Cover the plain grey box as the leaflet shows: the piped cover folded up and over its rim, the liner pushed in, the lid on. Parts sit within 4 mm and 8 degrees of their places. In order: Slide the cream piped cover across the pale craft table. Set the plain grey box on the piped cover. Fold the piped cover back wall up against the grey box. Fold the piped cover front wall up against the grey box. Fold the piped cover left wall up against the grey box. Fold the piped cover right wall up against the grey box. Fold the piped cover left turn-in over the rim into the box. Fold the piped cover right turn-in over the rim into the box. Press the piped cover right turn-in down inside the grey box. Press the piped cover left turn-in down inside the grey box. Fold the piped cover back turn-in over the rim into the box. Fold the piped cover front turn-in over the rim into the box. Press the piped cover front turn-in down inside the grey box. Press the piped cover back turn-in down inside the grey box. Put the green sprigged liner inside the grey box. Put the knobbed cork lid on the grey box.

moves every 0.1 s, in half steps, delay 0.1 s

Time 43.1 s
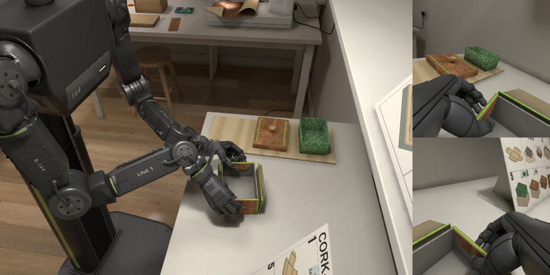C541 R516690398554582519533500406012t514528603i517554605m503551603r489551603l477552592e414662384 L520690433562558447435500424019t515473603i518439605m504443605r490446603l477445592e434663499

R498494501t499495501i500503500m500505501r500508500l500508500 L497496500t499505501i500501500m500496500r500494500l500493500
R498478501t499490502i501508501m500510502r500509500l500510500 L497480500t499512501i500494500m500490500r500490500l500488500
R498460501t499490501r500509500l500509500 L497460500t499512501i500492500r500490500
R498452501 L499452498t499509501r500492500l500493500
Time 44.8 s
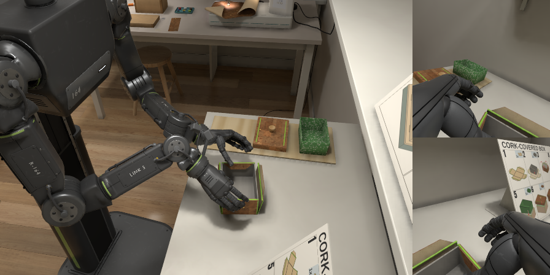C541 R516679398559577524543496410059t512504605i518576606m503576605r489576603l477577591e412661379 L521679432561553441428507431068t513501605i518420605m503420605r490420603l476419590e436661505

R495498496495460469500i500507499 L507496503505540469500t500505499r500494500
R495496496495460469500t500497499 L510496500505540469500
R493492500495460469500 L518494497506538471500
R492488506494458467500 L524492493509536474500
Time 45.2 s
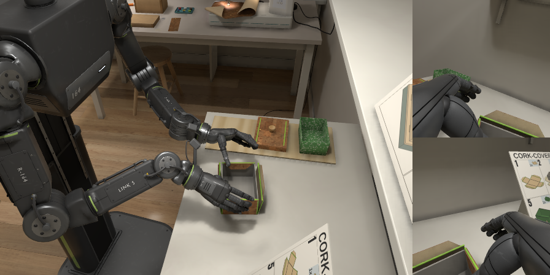C541 R516678398564568535560485421081t512490603i518588605m503589605r489590602l477588586e406660369 L522678432556545430417522448081t513511603i518411604m503411605r490410602l477415587e439659514

R491482511494458467500 L535486487510534476500
R488476518491460467500 L545482481511530478500e557482509
R484468526491460467500 L563476471513528481500
R480460534489462466500 L577472463515524482500
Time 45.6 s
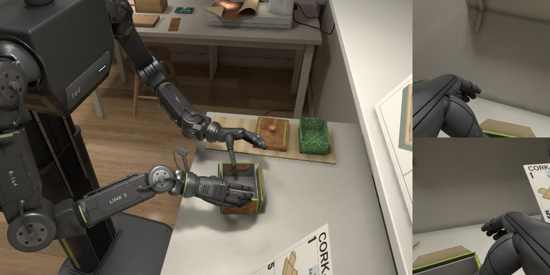C541 R515675400566557549573468439081t512490603i518589604m503589605r489590602l477588586e402658361 L528676430547542422413538468081t513511603i518411604m503411605r490410602l477415587e446656518

R477452543487462468500 L592466453517520486500
R475448547487464468500 L598464448520518486500
R478462545487464468500 L590476454518516487500e587474456
R481484535489466471500 L571492462515516487500e564482455
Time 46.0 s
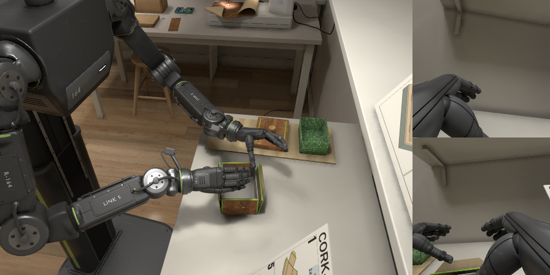C541 R512667407564550558576451457081t512490603i518589604m503589605r489590602l477588586e399657358 L542671422541545421414547482081t513511603i518411604m503411605r490410602l477415587e459653513

R488516525494476477500 L546514475507514493500e528498456
R493544515502486486500 L523530484502510499500e496514456
R497558510507494493500 L507538493495506503500e479522456
R499564506508496497500 L497538495493502507500e472524461
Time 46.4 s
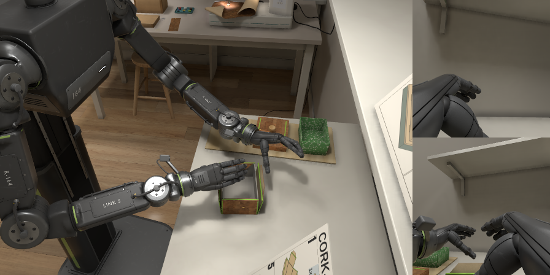C541 R510670411562544565575441468081t512490603i518589604m503589605r489590602l477588586e396659364 L550673418537547420415551490081t513511603i518411604m503411605r490410602l477415587e466652507

R503560505505496497500 L484524499e466522473
R507552503503496498500 L476510500496496508500
R514540502502494499500 L471498503496492508500
R518528502499492498500 L466498504497490510500
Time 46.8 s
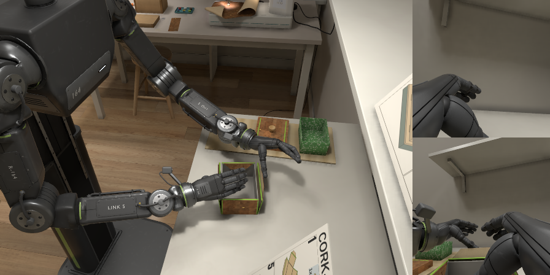C541 R511678412561541568574441468081t512490603i518589604m503589605r489590602l477588586e396662376 L548677418535546418413548489081t513511603i518411604m503411605r490410602l477415587e461655502

R517516503499492498500 L465502505495490511500
R511506502499492498500 L460510506496488512500
L457518505496488512500
L459526507496488512500
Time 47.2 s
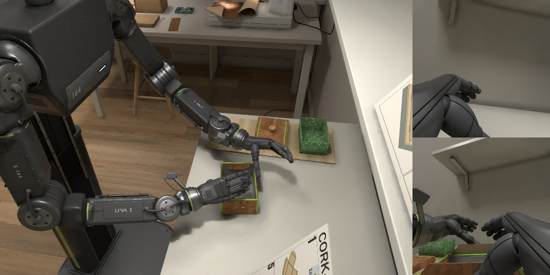C541 R514682412558540571575440472081t513489603i518589604m503589605r489590602l477588586e400662377 L543678419538546420411542482081t513508604i518411604m503411605r490410602l477415587e458656506

R496500501 L472532505496490512500
R493500500 L488536504496490512500t498506498
R493498500t500502501 L500540503496488512500t497509497
R493496500500498500500 L505534504495488511500t495509497
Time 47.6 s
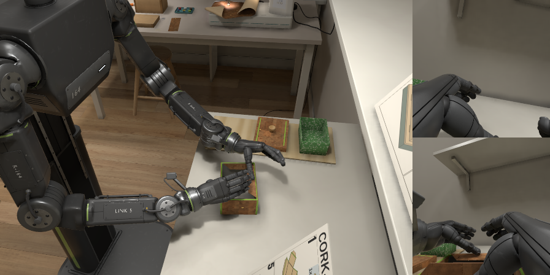C541 R513682412558540571575440473081t513489603i518589604m503589605r489590602l477588586e400662376 L539682420539547421410536477081t516506605i518411604m503411605r490410602l477415587e454657506

R490486502500494500500 L501496504495488511500t495505498
R483476504499488498500t500501500 L501460504495488511500t495502498
R482468505498484497500t499500500e500492458 L534456503498488511500t496499499e542484507
R485466506498480497500t500499500e506490457 L570478502498488511500t500497501e559480483
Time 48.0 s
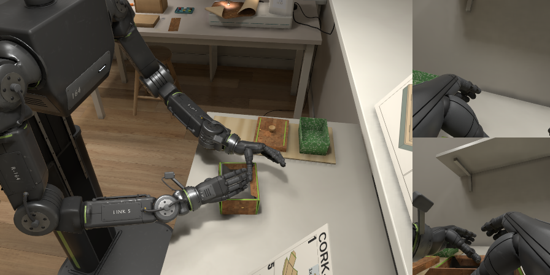C541 R512680413555541573576440476081t513490603i518589604m503589605r489590602l477588586e399662374 L540682421542547422409529469081t511515601i518411604m503411605r490410602l477415587e453658504

R495472506499480496500e517490461 L567514502499492508500t502496502e543488467
R506478505499480496500e529488465 L537540501t502497502e514500464
R512488506499480496500e535490473 L498540501
R513490505498480497500e539490480 L472526502
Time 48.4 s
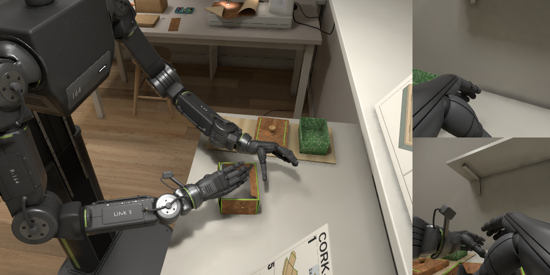C541 R511676414548540578577438484081t513489603i518589604m503589605r489590602l477588586e401660367 L549684421543548424410524465081t512511603i518411604m503411605r490410602l477415587e460656501

R516494506498480497500e545490483 L470510502
R521496505498480497500e550488487
R531500505498480497500t500501500e559488493
R538504505498480497500
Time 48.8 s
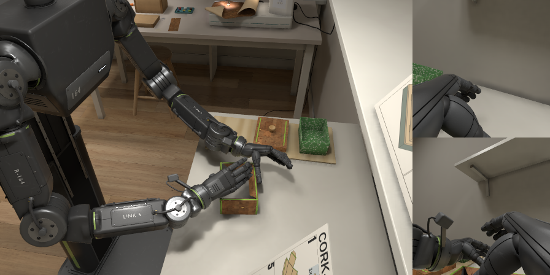C541 R514675415540540582577437493081t513489603i518589604m503589605r489590602l477588586e408659365 L545686421543548424410524465081t513510603i518411604m503411605r490410602l477415587e457657501

R538510505498480497500
R532516504498480497500 L498500501
R517522507498480497500t497503501 L500500500
R506528508498482497500t494504501 L504500499t499503499
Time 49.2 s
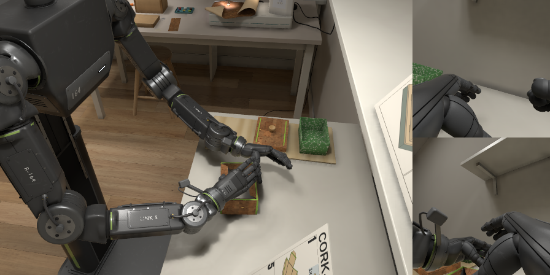C541 R519676415531540586577436503081t518487602i518589604m503589605r489590602l477588586e418657365 L545686421543548424410524465081t513509604i518411604m503411605r490410602l477415587e457657501

R499532508498482497500t492503501 L510492500
R497528507498482497500t492500500 L513480501
R502490506498480497500 L506464501
R506452505498480497500t497497498 L498456501t500499500
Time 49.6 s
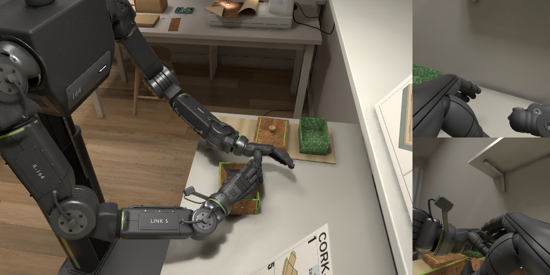C541 R519681417523541589575435511081t511494604i518589604m503589605r489590602l477588586e424655367 L547685421543548424410524465081t512511603i518411604m503411605r490410602l477414587e457657501

R506446505498486497500t499496498 L494464502
R504462502t502498500
Rt503499500
hold
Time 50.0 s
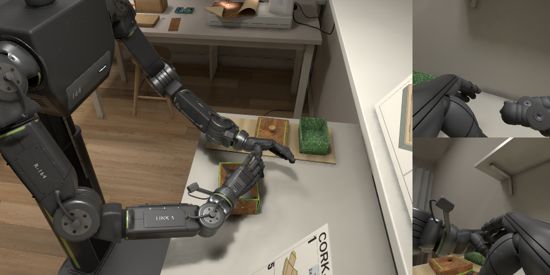C541 R520675418517541590573434517081t510489603i518589604m503589605r489590602l477588586e427653364 L546680421543549424410524465081t512510603i518411604m503411605r490410602l477414587e459656503

Rt502500500 L497498500
hold
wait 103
R493488500496506505500t500510502i500493501m500496500r500495500l500497502 L497488502500504503500t500490501i500504501m500504500r500505500l500504502
R486482500494514512500t500516502i500488501m500490500r500489500l500493504 L494480502501510504500t500485501i500510501m500510500r500510500l500508504
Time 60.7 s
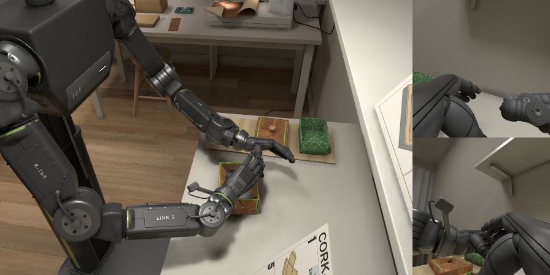C541 R520674417517541590573434517081t513490603i518589604m503589605r489590602l477588586e428652363 L546680421543548424410524465081t512510603i518411604m503411605r490410602l477413586e459656504

R477484502489522520500t500516501i500486500m500488500r500488500l500491504 L491482504501516509500t500484501i500512501m500512500r500512500l500510504
R470494502488530525500t500512500i500489500m500488500r500488500l500490504 L486492505502522510500t500486500i500512500m500512500r500512500l500512503
R467504501485534528500t500510500i500488500m500488500r500488500l500491503 L483502504504524512500t500487500i500511500m500512500r500512500l500510501
R466506504484536529500i500489500m500488500r500488500l500491501 L482506503505526514500t500494500i500511500m500512500r500512500
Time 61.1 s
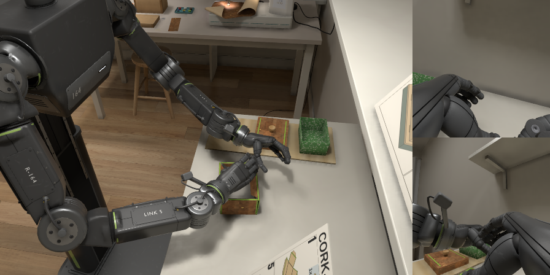C541 R518673417522549584581443512053t513508605i518572605m503575605r489574602l477577591e422652357 L545678421534551421406520473053t513491604i518426605m503425605r490425602l477428592e462653508

R467508506482532530500t500506500i500495500m500489500r500495500 L480508502503526515500t500495500i500510500m500511500r500510500l500504500
R465510503481530533500i500497500m500495500r500495500l500496500e579364386 L476510500504526517500t501492499i500503499m500501499r500505500
R465520493478528535500t500500499m500500499l500495500e602348409 L470512499503526518500t500499500i500502500m500502500l500502500
R466530483474524540500t500508498i500494499m500499499e601356441 L463512496503524518500t500497500i500503500m500503500r500502500l500502500
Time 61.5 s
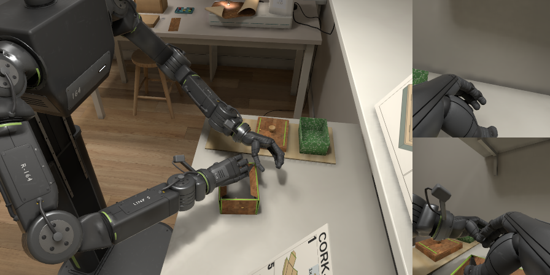C541 R514674419527559576590456503037t513514605i518564605m503564605r489566602l477569592e425640341 L541679421521554418402514485035t513484604i518436605m503436605r490436602l477433592e468648515

R466538480468518542500t500501500i500499500m500498500l500498500e594372470 L458512493503524518500t501487497i500510499m500507499l500502500
R470536482468512542500t500506499i500497499m500498500l500499500e587388492 L455512492503522515500t500499500i500501500m500501500r500501500
R476530487472508537500t500498501i500502501m500499501 L460510492502518513500t500505501m500499500
R481524491476506529500i500502500 L467510494502514510500
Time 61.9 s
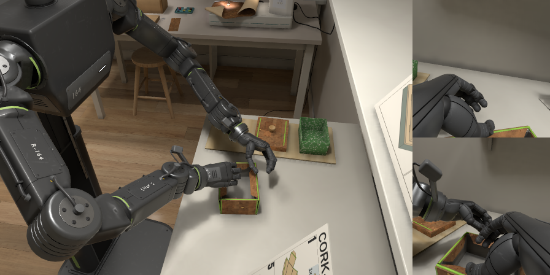C541 R509678417521573565597475496031t513518604i518561605m503563605r489564602l477565592e439620334 L535682420505556417400505497022t513475603i518442605m503439605r490437602l477435592e473642519

R487514495484502519500
hold
hold
Rt500502500i500498501m500498500r500497500l500498500 Lt500498500i500502500m500502500r500502500l500502500
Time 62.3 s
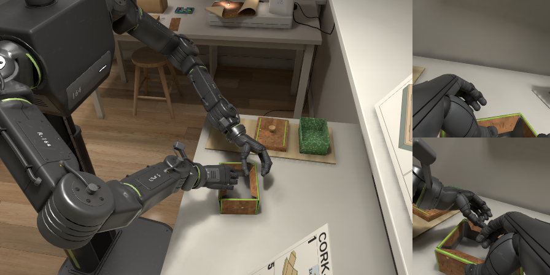C541 R507682415513581557599487496033t513516605i518562605m503562606r489564602l477565592e446612335 L531683419498557418400501503033t513484605i518438605m503438605r490437602l477436592e475640520

Rt500505499i500499500m500498499 L497498500t500493499i500503500m500501500
R498500501t501513498i500495499m500496499r500495500l500496500 L497500500t500497500i500502500m500502500r500502500
R498510501t500503500i500496500m500497500 L497508500t500498500m500501500r500504500l500504500
R498520501t500506499i500495500m500498500r500495500l500495500 L497518500t500491498i500505499m500503499r500506500l500506500
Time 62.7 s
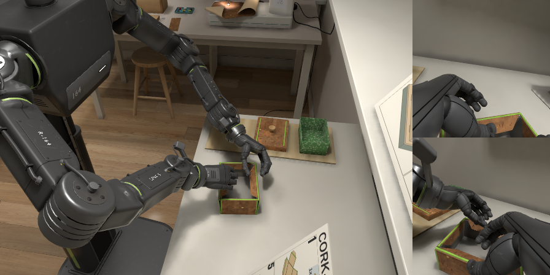C541 R506682416512582556599488496022t513524604i518559605m503559605r489559602l477561592e446611335 L531683419497557418400500504027t513480604i518440605m503439605r490439602l477437592e475640520

R498524501t499498501i500500501r500498500l500498500 L499522498t500499500i500502500m500502500r500502500l500502500
R497522500t499502501i500496500m500495500r500495500l500495500 L500522500t500497500i500504500m500504500r500505500l500505500
R500518500i500495500 L497520500t500499501i500503501m500504501
R500518500t500504500i500494500m500495500r500495500l500495500 L496520501i500504500m500504500r500505500l500505500
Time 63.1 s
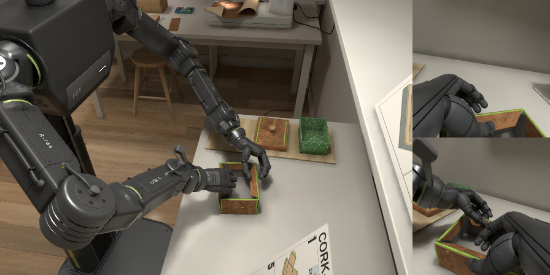C541 R506686415512582556599488496018t512525605i518556605m503556605r489555602l476557592e446614336 L531686419497557418400500504020t513476604i518444605m503443605r490445602l477443592e474641519

R498520501t500504500i500495500m500495500r501500500l501496500 L496518501t500497500i500505500m500505500r500504500l500504500
R498520501t501509498i500496499m500498500r500499500l501495500 L498516501t500496500i500506500m500505500r500505500l500505500
R497518500t501509497i500496498m500499499r500499500l500495500 L498512501t499501500i500505500m500505500
R497514500t500509497i500496499m500497499l500495500 L500510500i500501500m500505500r500501500
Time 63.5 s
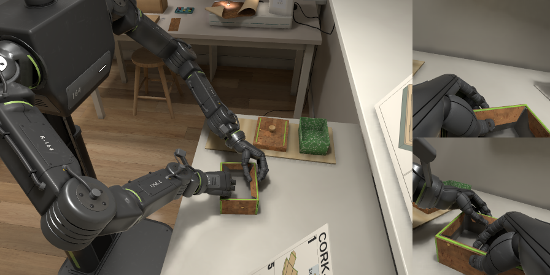C541 R507688416512582556599488496009t513529604i518550605m503551605r490553602l477552592e445617337 L531689419497557418400500504013t513473605i518448606m503448605r490449603l476448592e473643518

Rt500507497i499494498r500498499 Lt500489496i500505498m500502499r500502499l500503500
Rt499507498 Lt502476490i499512495m500503497r500503499
R500504500t499508498i499493498 Lt504468485i499516493m500506497r500505498
Rt499509497m500499499 Lt503479490i499514494m500506497l501503499
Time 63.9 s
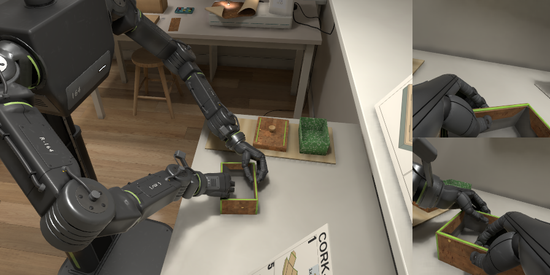C541 R506690416512582556599488496003t514533603i517549605m503549604r489551601l477547592e445618337 L531690419497557418400501504002t513467602i517452605m503451604r489452602l476452592e473643517

Rt498510496i500492497m500498499l500499500 Lt503478489i499516492m501506497r501506498l501504499
Rt499508497i500494498 Lt502483492i500512495m501505498r501504498l501502499
Rt500502499i500498499m500499500 Lt501494498i501504499m500501500r500501500l501500500
Rt500499500i500501500m500501500r500501500l500501500 Lt501500500i501499500m499499500r500499500l500498500
Rt500499500i500502500m500502500r500502500l500502500 Lt500501500i500498500m499498500r500498500l500498500
Rt499498500i500502500m500503500r500503500l500502500 Lt500501500i500498500m500498500r500498500l500497500
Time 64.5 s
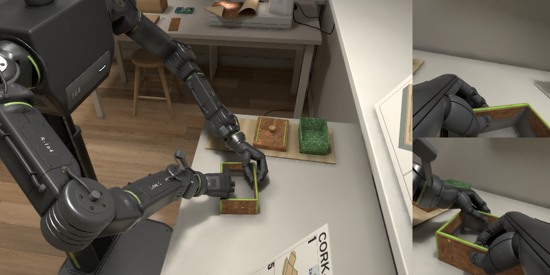C541 R506690415512582556599488496004t515532603i518549605m503549604r489551601l477547592e444618337 L531690419497557418400501504004t513468603i517452605m503451604r489452602l477452592e473643517

Rt500498500i500503500m500503500r500503500l500503500 Lt500502500i500498500m500497500r500497500l500497500
Rt500496500i499504500m500504500r500503500l500504500 Lt500503500i500497500m500497500r500496500l500496500
Rr500501500 Lt500503500
Rt499497500i500502500l500504500
